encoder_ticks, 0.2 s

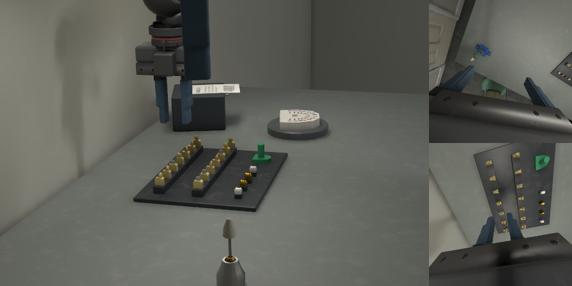R joints -53 131 36 93 114 -66 -46, 824 -454 112, 0 0 -100, -96 29 0, 28. L joints 108 33 -90 97 -74 97 -115, 773 72 319, 0 0 -100, 0 -100 0, 110. Torso joints 606. Base. Camera 762 698 437, 0 -95 -31, -100 1 -4
1446,3543,2453,3103,3347,1298,1529,28,3275,2425,1021,3156,1203,3154,742,110,606,0,0,2048

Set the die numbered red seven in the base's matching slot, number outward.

1430,3552,2454,3101,3344,1313,1535,28,3275,2425,1020,3156,1203,3154,741,110,606,0,0,2048
